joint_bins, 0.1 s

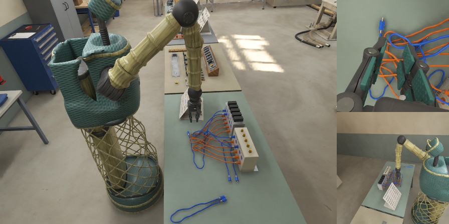R joints 135 0 9 130 -35 -4 -46, 539 -141 168, 2 8 -100, 100 -6 1, 28. Torso joints 835. Base. Camera 307 -1196 1141, 4 76 -65, 99 -10 -5

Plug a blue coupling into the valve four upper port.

128 128 127 129 126 130 125 64 128 128 128 128
